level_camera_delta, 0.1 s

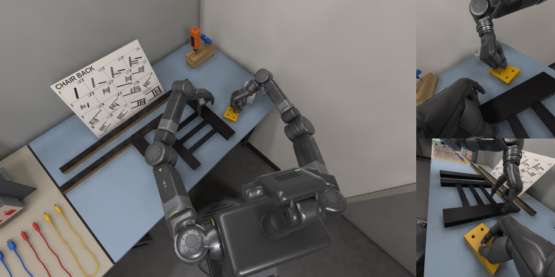R 214 895 593, 0 94 -34, -100 0 -1, 0, tips 15 36 124, 17 53 125, 7 44 70, -10 40 62, -21 39 56. L 48 866 586, 15 98 -15, -71 0 -70, 52, tips 15 -1 124, 15 -92 126, 6 -44 74, -10 -40 66, -21 -39 60. Base. Camera 930, 6 90 43, 100 -7 0

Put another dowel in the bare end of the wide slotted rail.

R500500500t501509497i501491497m500500497r500500497l501501499 L500500500500500500501t500499501i500500500m500500500r500500500l500500500 B500500500
